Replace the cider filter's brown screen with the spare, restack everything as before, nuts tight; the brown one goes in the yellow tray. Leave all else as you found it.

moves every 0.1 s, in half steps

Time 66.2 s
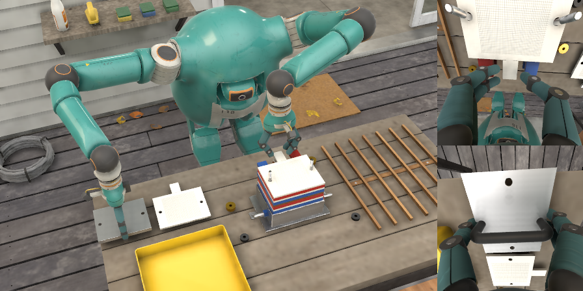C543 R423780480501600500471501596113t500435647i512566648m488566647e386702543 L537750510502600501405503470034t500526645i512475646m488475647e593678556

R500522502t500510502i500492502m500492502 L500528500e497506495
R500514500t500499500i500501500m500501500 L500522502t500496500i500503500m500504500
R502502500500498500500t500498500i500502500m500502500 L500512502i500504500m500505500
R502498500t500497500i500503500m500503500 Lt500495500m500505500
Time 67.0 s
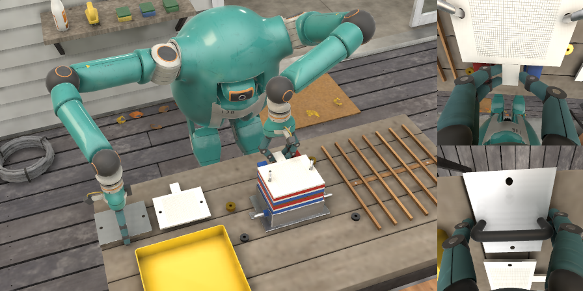C543 R423783480501600500470500595126t500426646i512572647m488573647e386703542 L537754510502600501405503470026t500523646i512479646m488480647e593679555

Lt500473488i500518493m500520492
Lt500466481i500526489m500527488
R500498500i500501499 L500498500498500500500m500527488
R500482500500502500500 L502494500497502497500i500526489m500528488
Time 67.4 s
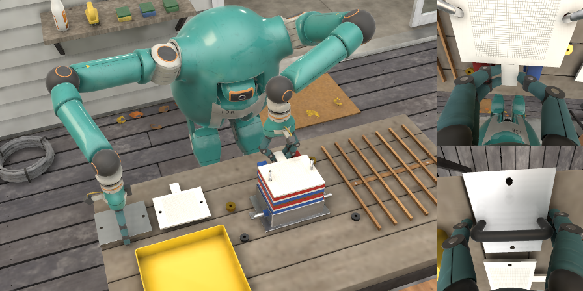C543 R423783480501600500470500595126t500425645i512573647m488573647e386703542 L537754510503600500404503470021t500519644i512480646m488480646e593679555

R500462500 L502486502497502497500t500469483
R508436502m500501500 L500470502496500499500
R520418502 L500454502
R556426506 L500446502
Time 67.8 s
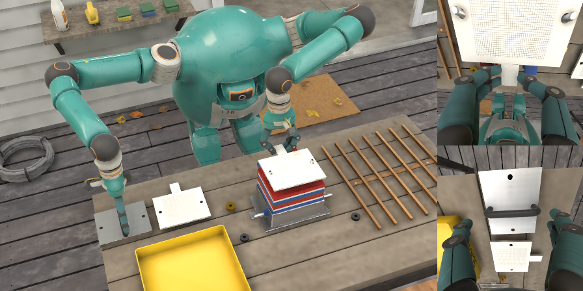C543 R427768480501600500471501596126t500425645i512574646m488574647e386701544 L537747511504600498404503471021t500519644i512480646m488480646e593676557

R590446509e523494468 L502446500
R608458511e534492456 L509454504
R616458513 L516466512
R616460513 L521480515
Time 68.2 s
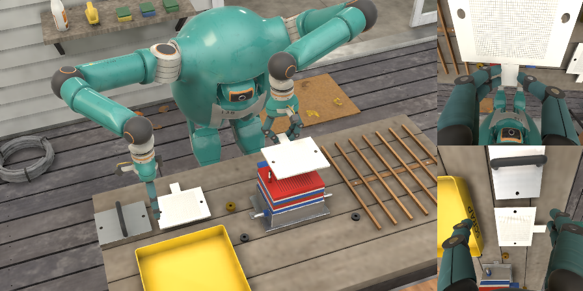C543 R450758483500600500471500596126t500425645i512574646m488574647e393700535 L540738512503600498404503471021t500519644i512480646m488480646e595673560

R618460513500500498500 L527492518e524488522
R616462513 L547502531
R616460513 L568502547
R616460513e578484449 L589504562
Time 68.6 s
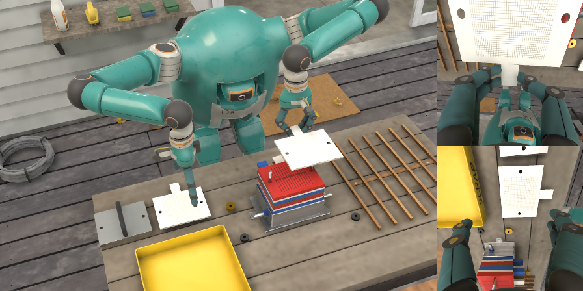C543 R476749486500600500470500596126t500425645i512574646m488574647e407698522 L552738520503600498404503471021t500519644i512480646m488480646e605671567

R618460513e588478453 L603506571
R616462513 L607516572
R616466513500500498500 L602528569
R618474511 L598546568e573536589
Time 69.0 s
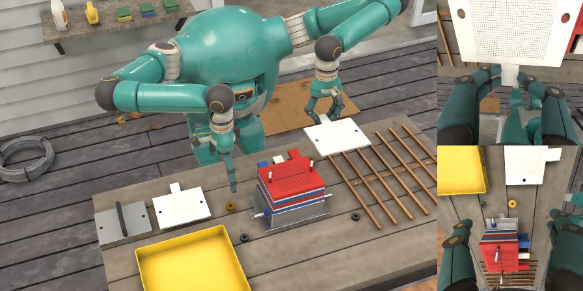C543 R501741489500600500471500596126t500425645i512574646m488574647e428694513 L575742536503600498404502471021t500519644i512480646m488480646e625676586

R618480511 L596558566e564542592
R618484511 L593564563e558552592
R619490509 L591570563e549556594
R609502507 L591572563e540558599
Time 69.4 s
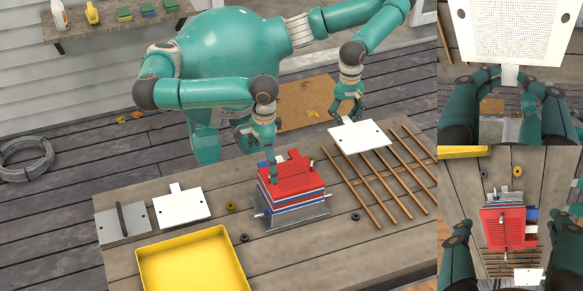C543 R528738492500600500470500596126t500425645i512574646m488574647e452692509 L595757550503600498404502471021t500519644i512480646m488480646e638687607

R595514506 L589572560e528554598
R573534501 L577574551
R551548499 L561576542
R531542497 L539562527
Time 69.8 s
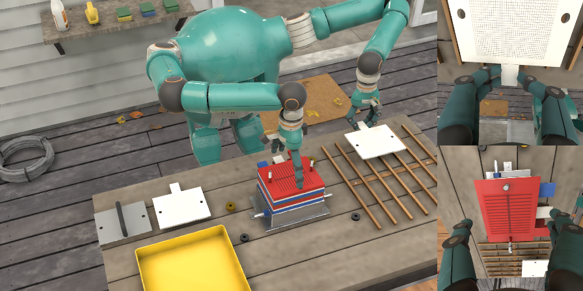C543 R542746492500600500471500596126t500425645i512574646m488574647e469695510 L611774561503600498404503471021t500519644i512480646m488480646e642698626

R519526498 L521544515
R509512498 L510524508
hold
hold
hold
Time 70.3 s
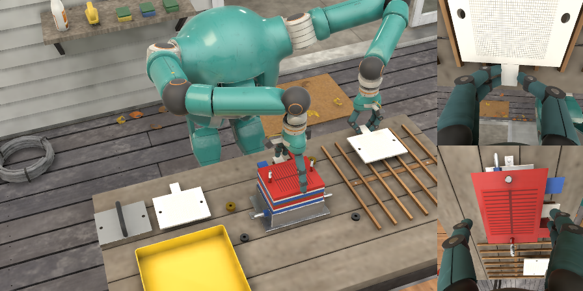C543 R544748492500600500471500596126t500425645i512574646m488574647e471697510 L613778563504600498404503471021t500519644i512480646m488480646e642699628

hold
hold
L498500498t500470484i500527488m500528487
hold
hold
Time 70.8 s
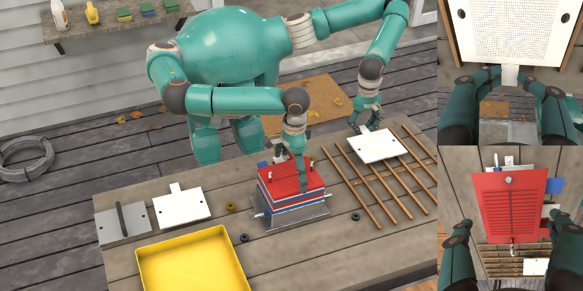C543 R544748492500600500471500596126t500425645i512574646m488574647e471697510 L613778562504600498404503471021t500519644i512480646m488481646e642699628

hold
R500516500t500503501i500498501m500498500 L500512500500500498500
R502530500t500508503i500493503m500494502 L498524500t500476489i500521491m500522491
R502532500t500503501i500497501m500498500 L500522500502500500500t500492497i500507498m500508498
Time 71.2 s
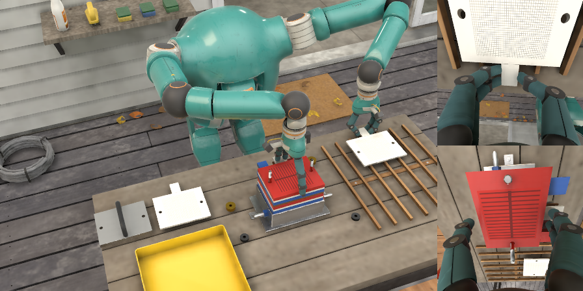C543 R544752492500600500471500596124t500430647i512570648m488571648e471699509 L613782562504600499404504471022t500519644i512480646m488480646e643699626

R500522500t500508503i500493502m500494502 L502512498505500503500t500501500i500499500m500499500
R500512500t500503498i500496498m500496498 Lt500502500i500498500m500498500
R500504500t500507498i500494499m500491499 L500502500t500502500i500497500m500497500
R500502500t500502500i500501500m500501500 Lm500498500
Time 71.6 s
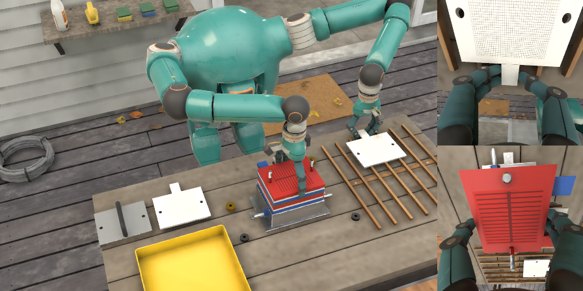C543 R544755492500600500471500596117t500433646i512567646m488567646e471700509 L613783562503600501404503471028t500522645i512478646m488478646e643699624

Rt500514504i500489504m500491504 Li500498500
Rt500530505i500476505m500478505 Li500499500m500498500
R500500500500500500500t500538503i500468505m500468505 Lt500502500i500499500
R500498500
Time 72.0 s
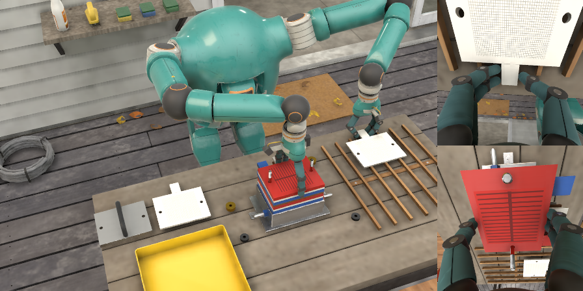C543 R544754492500600500471500596114t500436648i512567648m488567648e471700509 L613783562503600501404503471030t500524645i512476646m488476646e643699625

R500492500t500539500i500466503m500467503 Lt500503500i500499500m500499500
R500486500i500467502m500468502
R500484500 Lt500501500
R500488500i500469502
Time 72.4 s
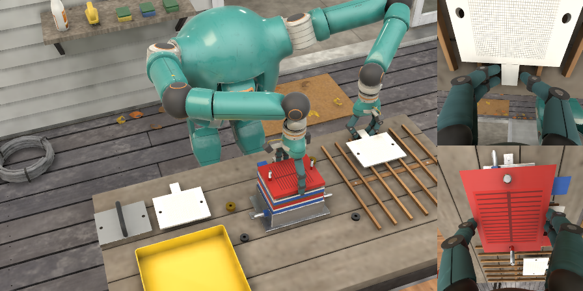C543 R544752492500600500471500596114t500435647i512565648m488565648e471699509 L613783562503600501404503471033t500526645i512475646m488475646e643699625

Lt500500501
hold
hold
R500476500 L500482500
R500452502498500500500 L496462499
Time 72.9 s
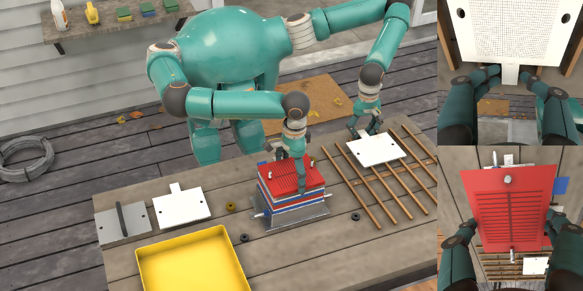C543 R544750492500600500471500596114t500435647i512566648m488566648e471698509 L613781562503600501404503471033t500526646i512475646m488475646e643699625

R500436502 L473450494
R498436502 L446446484
R493446505 L423446475
R485462511 L410448472e486458423
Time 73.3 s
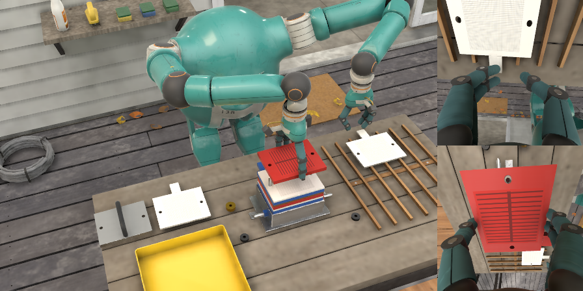C543 R543737493500600499471501596114t500435647i512566648m488566648e471692511 L602770559503600501404503471033t500526646i512475646m488475646e642695619

R476482517 L404450471e477450415
R468498524 L402450471e470450414
R446510542e434492494 L404450469e459452413
R422514559 L407452466e451452416
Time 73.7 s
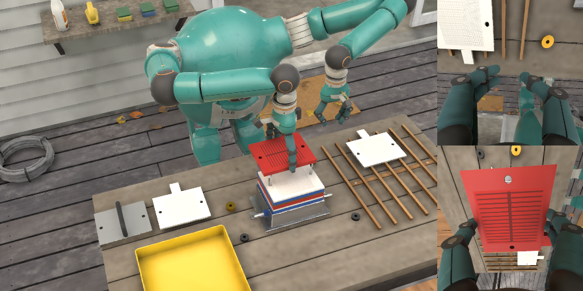C543 R536736499500600499471501596114t500435647i512566648m488566648e462690511 L581759552503600501404504471033t500526646i512475646m488475646e635684599

R400516575500500500500 L411458458e444456416
R392520585 L415464447e440462419
R394526582 L427472431e437472423
R402538573 L434480418e435484423
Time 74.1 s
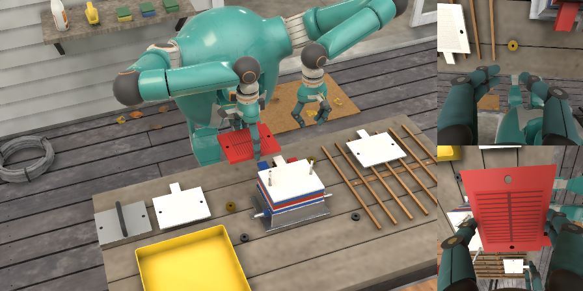C543 R513741516500600498471502596114t500435647i512566648m488566648e438689512 L563750541503600501404504471033t500526646i512475646m488475646e621676581

R434560551 L439486411e434492426
R463586529 L444490408e433500430
R483600515 L445496412e434506437
R492604509 L445504423e437512443
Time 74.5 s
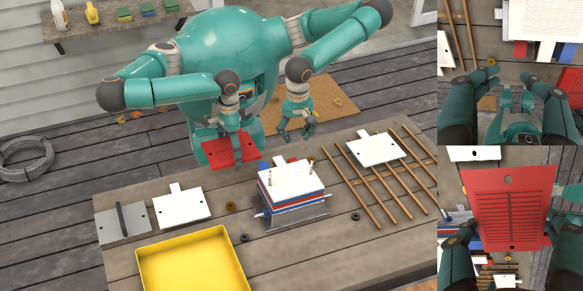C543 R502758523500600499471501596114t500435647i512566648m488566648e428696512 L549748521503600502404503471033t500526646i512475646m488475646e606675565

R494596507 L445512441e441512452
R495582505 L447518460
R497556503 L462518476
R498534502 L477514485
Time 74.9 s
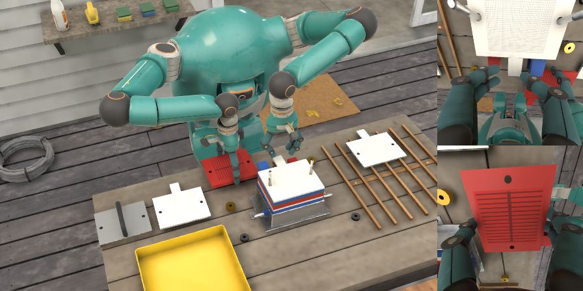C543 R501777524500600499471500596114t500435647i512566648m488566648e429705509 L539752511503600502404504471033t500526646i512475646m488475646e594678556

R500514500 L489504494
L496502499
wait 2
R500498500
hold
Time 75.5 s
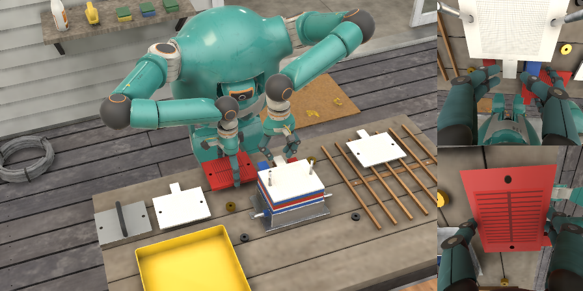C543 R501778525500600499471501596114t500435647i512566648m488566648e429706509 L537752510503600501404503471033t500526646i512475646m488475646e593679555

hold
L502500502
hold
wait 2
R500512500 L500514498
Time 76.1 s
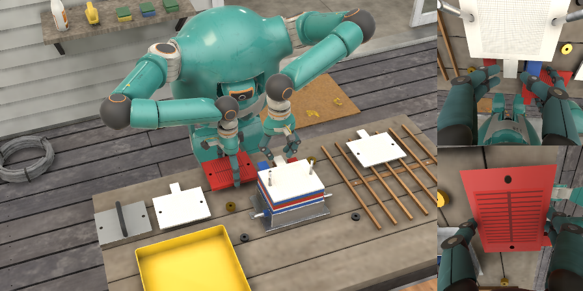C543 R501778525500600499471501596114t500435647i512566648m488566648e429706509 L537752510503600501404503471033t500526646i512475646m488475646e593679555

R500524500t500530502i500477503m500477503 L500528498
R500524500t500510502i500492502m500492502 L500532500500498502500
R500516500t500499500i500501500m500501500 L500524500t500495500i500503500m500504500
Rt500498500i500502500m500502500 L500512500i500504500m500505500
